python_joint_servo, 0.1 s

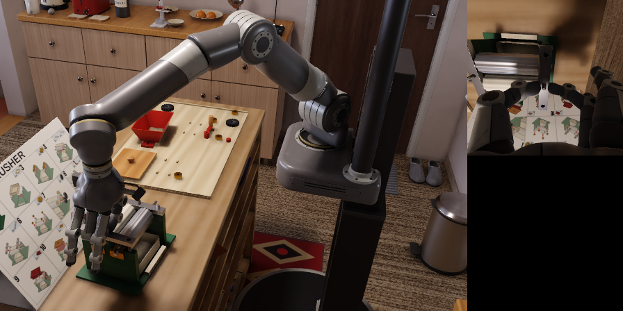R joints -51 44 -2 71 -21 77 -58, 494 513 146, 1 -1 -100, 7 100 -1, 12, tips 0 -20 159, 30 94 177, 0 15 161, -30 95 176. Torso joints 798. Base. Camera 37 1229 877, 19 -82 -53, -97 -25 4
arm.servo_j([-0.899, 0.766, -0.041, 1.233, -0.364, 1.345, -1.019])
arm.gripper.move(0.012)
arm.move_thumb(0.000, -0.020, 0.159)
arm.move_index(0.030, 0.094, 0.177)
arm.move_middle(0.000, 0.015, 0.161)
arm.move_ring(-0.030, 0.095, 0.176)
torso.move(0.798)
base.move(0.000, 0.000, 0.000)

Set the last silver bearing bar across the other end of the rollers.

arm.servo_j([-0.907, 0.777, -0.046, 1.250, -0.367, 1.310, -0.995])
arm.gripper.move(0.000)
arm.move_thumb(0.000, -0.008, 0.151)
arm.move_index(0.030, 0.095, 0.177)
arm.move_middle(0.000, -0.003, 0.150)
arm.move_ring(-0.030, 0.094, 0.176)
base.move(0.000, 0.000, -0.001)
